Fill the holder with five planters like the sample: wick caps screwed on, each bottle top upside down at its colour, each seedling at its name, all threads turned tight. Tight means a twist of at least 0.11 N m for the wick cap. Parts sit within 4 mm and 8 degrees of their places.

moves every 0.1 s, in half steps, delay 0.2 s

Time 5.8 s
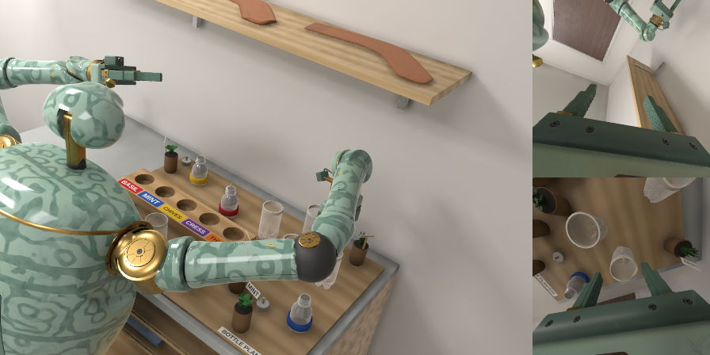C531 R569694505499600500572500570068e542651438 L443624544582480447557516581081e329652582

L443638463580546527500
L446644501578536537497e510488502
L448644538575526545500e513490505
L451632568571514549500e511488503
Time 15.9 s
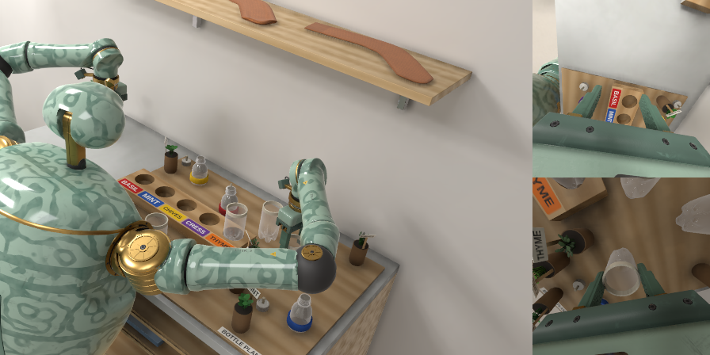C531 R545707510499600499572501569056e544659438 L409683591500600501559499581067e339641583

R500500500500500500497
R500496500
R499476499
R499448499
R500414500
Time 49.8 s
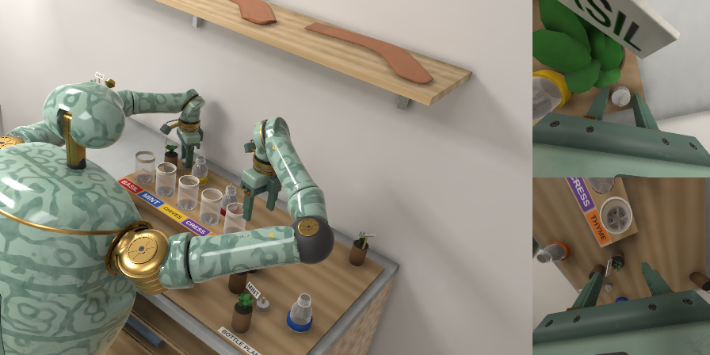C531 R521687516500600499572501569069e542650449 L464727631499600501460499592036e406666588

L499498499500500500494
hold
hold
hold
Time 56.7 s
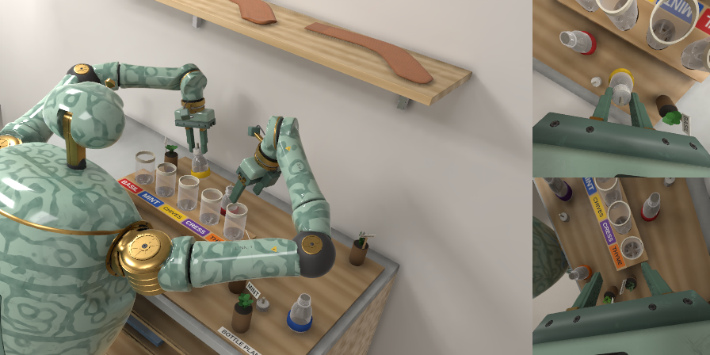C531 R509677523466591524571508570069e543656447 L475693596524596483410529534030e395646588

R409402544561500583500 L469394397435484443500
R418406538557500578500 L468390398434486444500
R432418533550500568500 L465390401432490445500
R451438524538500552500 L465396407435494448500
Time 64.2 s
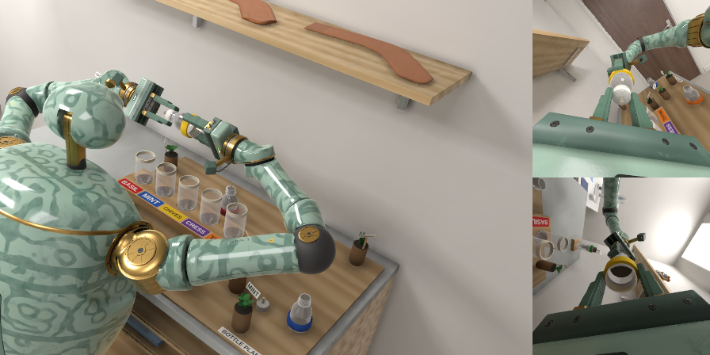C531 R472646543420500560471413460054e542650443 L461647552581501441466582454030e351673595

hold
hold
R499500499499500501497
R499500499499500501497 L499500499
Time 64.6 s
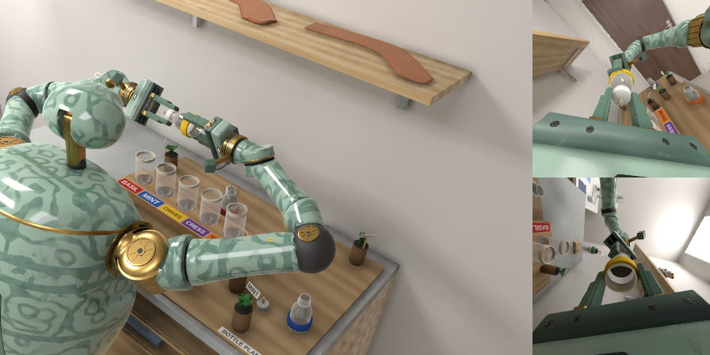C531 R472646543420500560473410465054e542650443 L461646552581500441466582454030e351673595

hold
R500498497493500504500
R499498499490500507500
hold
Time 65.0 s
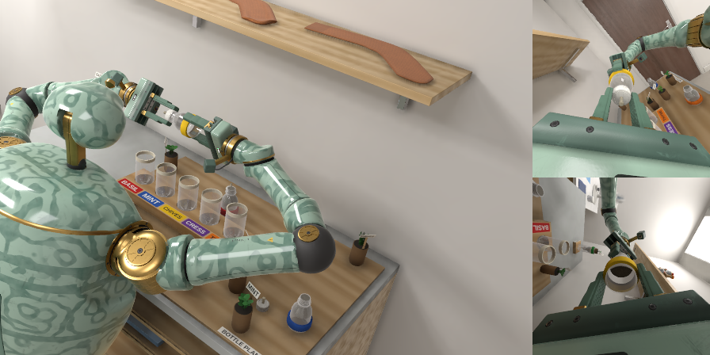C531 R472646543420500560474410465054e542650443 L461647552581500441466582454030e350673595

R500500500497500503497
R500500500499500501497
R501500499500500500497
R499498499500500500497
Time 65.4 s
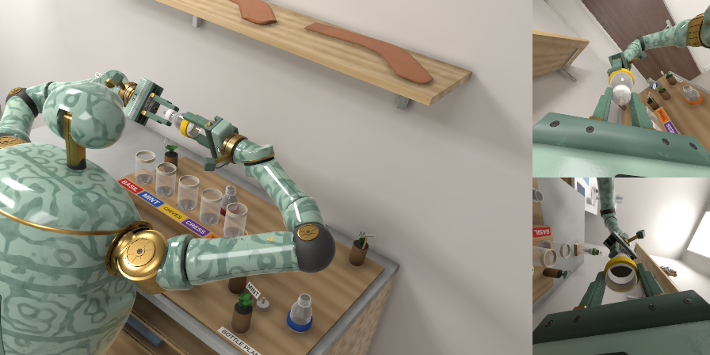C531 R472646543420500560476408469054e542649443 L461647552581500441466582454030e350673595

R499498499496500504500
R499500499481500515500
R499500499467500526500e492476497
R500500500458500531500
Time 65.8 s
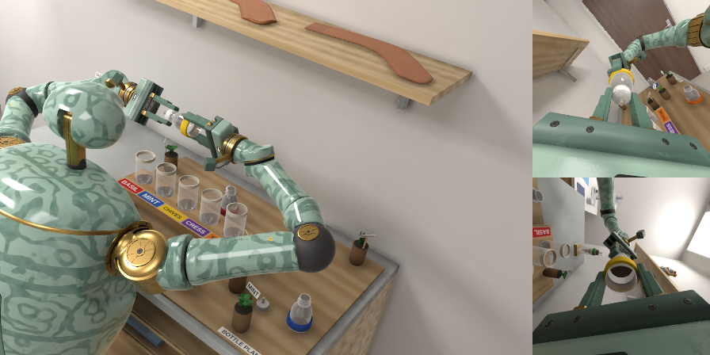C531 R472646543420500560476408469054e542649443 L461647552581500441466582454030e350673595

R500498500459500527500
R500500500475502518500
hold
R500498497497500503500
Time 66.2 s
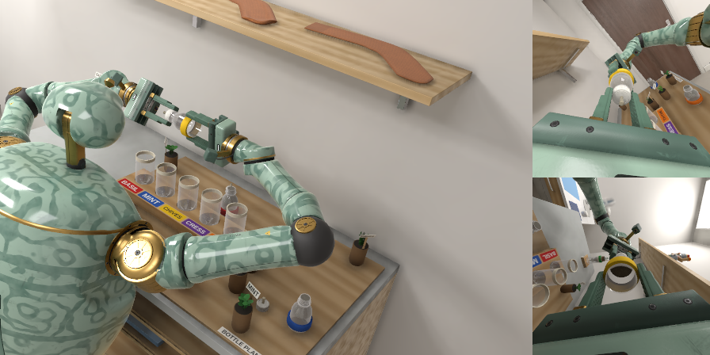C531 R472646543420500559495400494054e540645442 L461647552581500441466582454031e350673594

hold
R499498499
R499498499497500503500
R499498499493500507500e496490498
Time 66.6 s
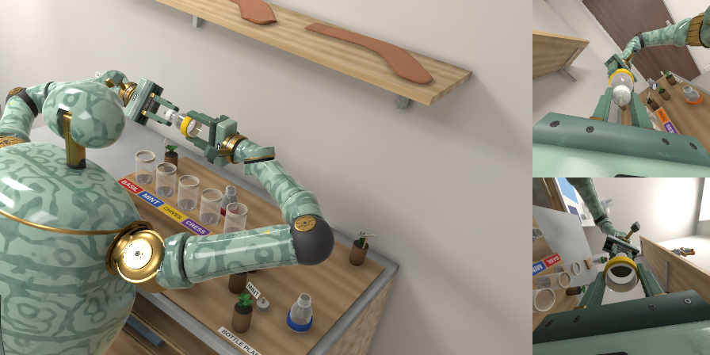C531 R472646543420501560498400498054e540644442 L461646552581500441466582454030e350673595

R499498499487500509500e493484498
hold
hold
hold
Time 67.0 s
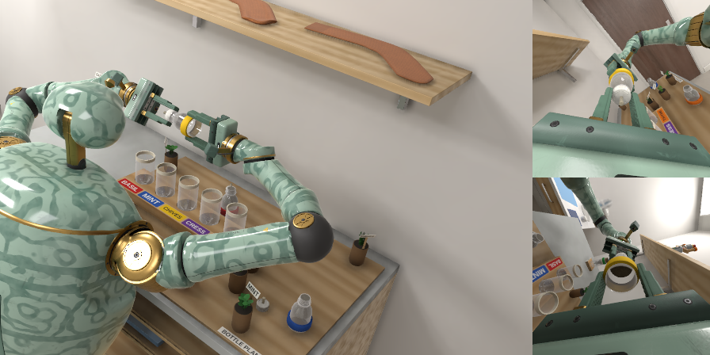C531 R472646543420501560502400504054e539643441 L461647552581500441466582454031e350673595

B499501505
R499500499499500501500 B496504518
B492508537
B488512551
B486514559
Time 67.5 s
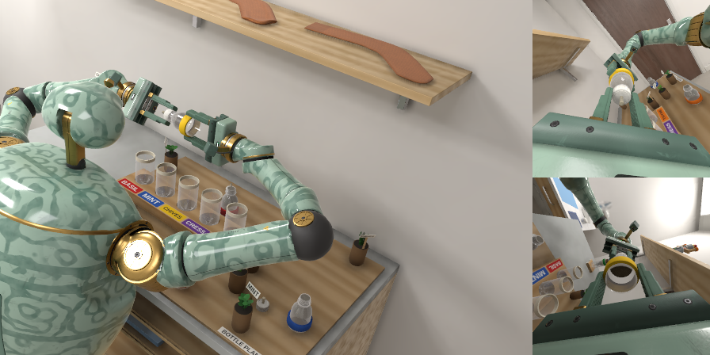C531 R470646544419500558502400504054e538642444 L459647553582501443467582453030e347673593

B486513557
B489510547
B493507530
B497503513
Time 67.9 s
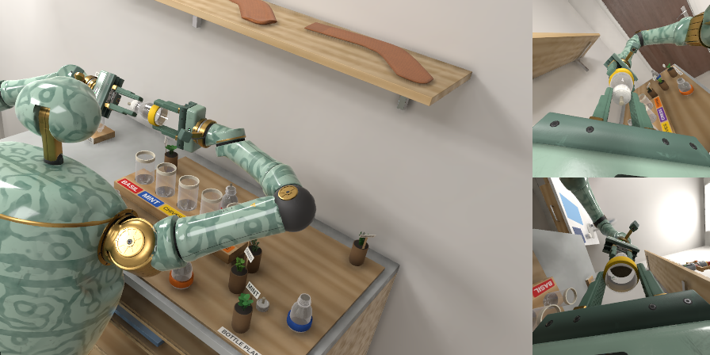C531 R447646553410501544501400504054e532642465 L435647560590500457475582448030e319673581

hold
hold
hold
hold
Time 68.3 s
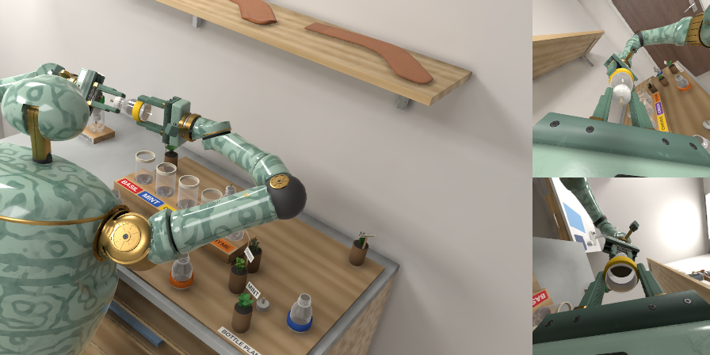C531 R440646555408501539501400504054e529642472 L427647561592500462478582447030e309673576

hold
hold
R499500499500500500500 L499498499500500500518
R499498499 L499498499
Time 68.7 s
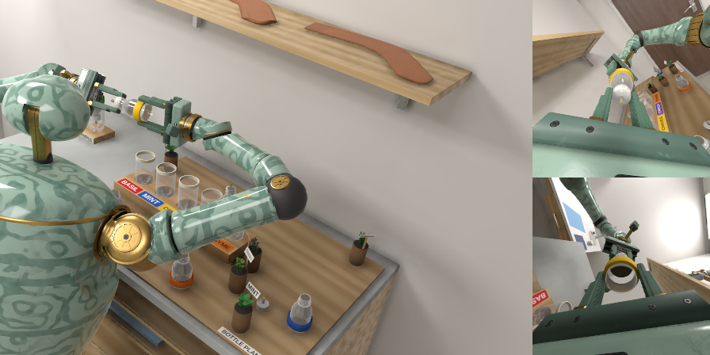C531 R440646554408501539501400504054e529642472 L427647561592501462478582447030e310673576

hold
R506504500510500488500 L487500504
R513514502524498470500 L466502513501500501500
R518522505541492448500 L443516526497498520500
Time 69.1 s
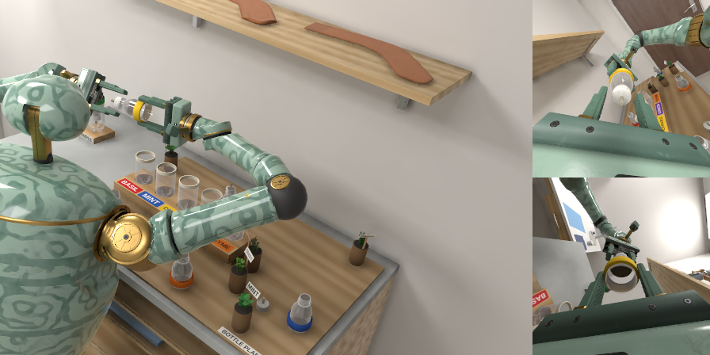C531 R440646554408501539501400504054e529642472 L427646561592501462478582447048e310672576

R525528506555486430497 L425538537493498545507
R531532507559478420497 L422560543488492572500
R535536505559470417497e477464511 L426576544486484590509
R538536505559460417497e487484521 L429582547487474600500
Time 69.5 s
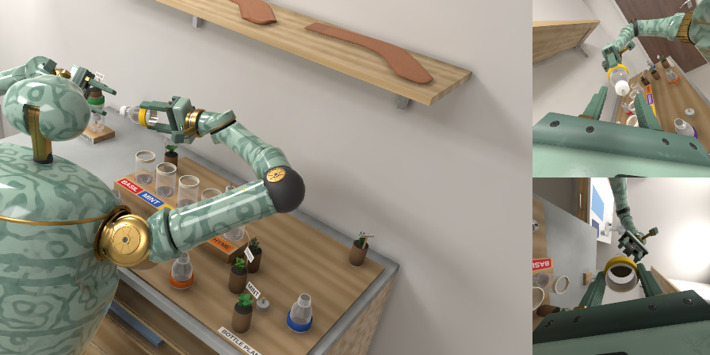C531 R445651556411526537462413470054e525634470 L414652567591519463462573444055e299668569

R539536507555452418497e492498532 L429582547488466601505
R541536508549444421500 L428582549495458600500
R541534508545438422500e480484538 L422578551504452598504
R539532504538430426500e476482542 L423570547510450589500
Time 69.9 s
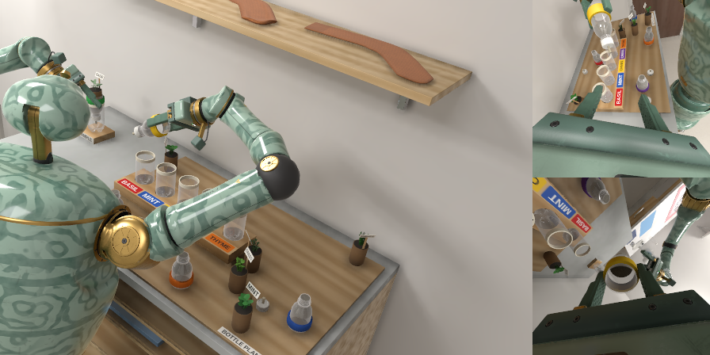C531 R453659557427562530442467426054e522631476 L398670577564572474438528427064e302656569

R541532503532424429500 L426564544516448581500
R542530504525418433500 L442550538518456566500
R542528504518414434500 L459532527515470546500
R542528504511410438500 L477516513510484526500
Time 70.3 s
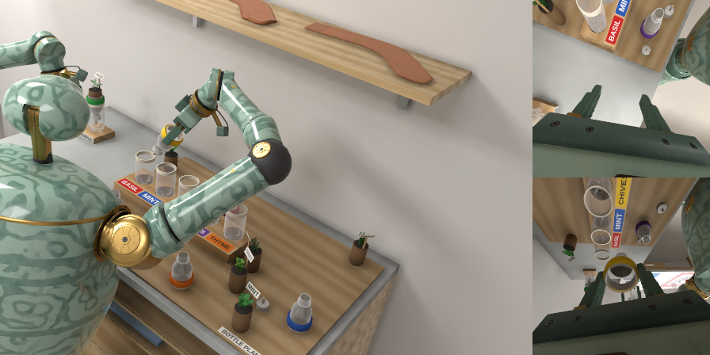C531 R461665558451585520477509403054e518628482 L384683585521597492457502410068e306649570

R541526503500410442500 L490506504505494511500
R534520501494422453500e462482533
R525516501493440466500e471490527
R517510501494464481497
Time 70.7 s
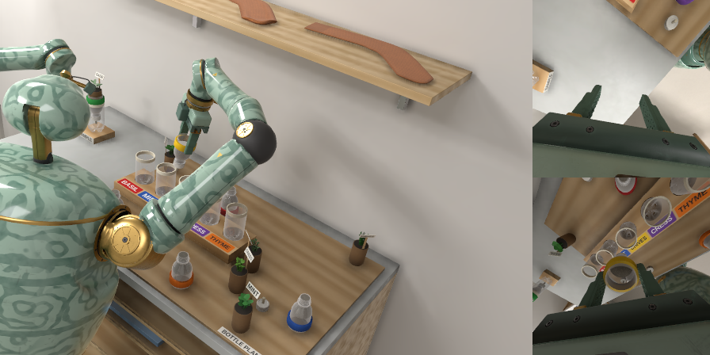C531 R471672559488599504552510415054e507622492 L378687589500600500470500405068e310644570

R507502499497486491497
R501498499500498497497
R499500499500500500497
R499500499500500500497
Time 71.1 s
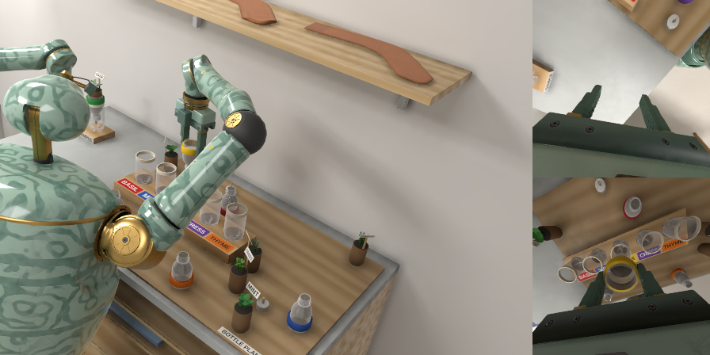C531 R474673560500600499571499429054e505621494 L378687589500600501470500405068e310644570

R499500499500500500497
R499498499501500501497
R499498499501500501497
R499498499500500500497
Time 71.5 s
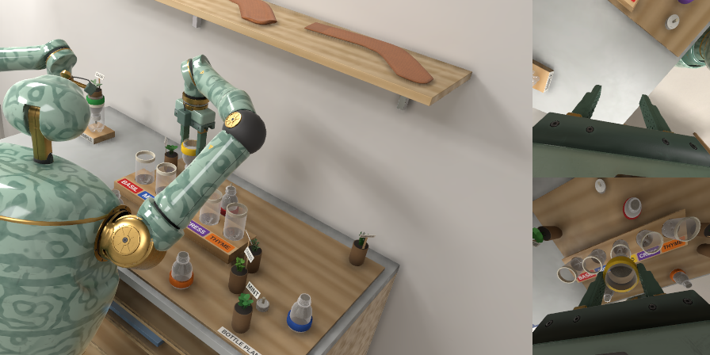C531 R474673560500600499571499429054e505621494 L378687589500600501470501405068e310644570

hold
hold
R501524499
R501550499
